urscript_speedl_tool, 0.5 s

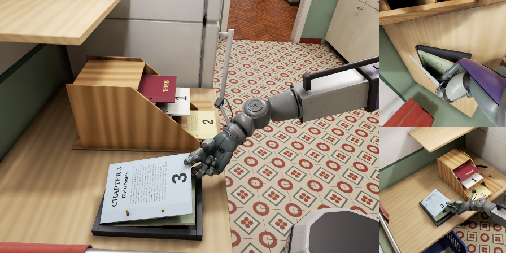R 14 471 452, -69 -19 -70, -27 96 1, 4, tips 15 36 123, 23 56 122, 6 54 122, -8 29 64, -17 31 56. Base. Camera 576, 3 62 79, 100 -4 0

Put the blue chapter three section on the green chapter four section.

speedl(in_tool([-0.003, -0.001, -0.011, 0.20, 0.11, 0.13]), a=5)
rq_move(255)
set_thumb([0.000, 0.000, 0.000])
set_index([0.000, 0.000, 0.000])
set_middle([0.000, 0.000, 0.000])
set_ring([0.000, 0.000, 0.000])
set_little([0.000, 0.000, 0.000])
set_base([0.000, 0.000, 0.000])
